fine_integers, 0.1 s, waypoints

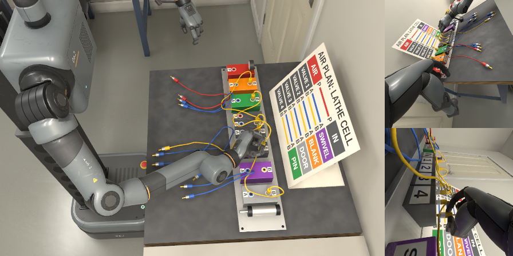R 673 -144 80, 90 9 -43, 13 89 44, 0, tips 12 35 108, 25 54 111, 6 45 63, -14 43 56. L 439 355 125, 1 1 -100, -57 82 0, 39, tips 17 -8 116, 27 -84 117, 6 -44 75, -13 -40 66. Base. Camera 452 -737 1137, -2 54 -84, 100 -4 -5
67273,-14367,7962,4207,19969,3844,0,1211,3471,10787,2454,5439,11087,560,4510,6318,-1359,4314,5619,43855,35453,12489,-9297,29892,121,3936,1695,-823,11573,2717,-8406,11712,560,-4412,7485,-1313,-4039,6628,0,0,0

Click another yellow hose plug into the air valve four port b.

67273,-14367,8962,4090,19983,3586,0,2115,5955,9275,2257,3107,9204,560,4508,6328,-1361,4310,5627,43937,35520,12375,-9301,29902,128,3991,1718,-784,11575,2743,-8482,11698,560,-4420,7484,-1349,-4035,6638,1,0,-1
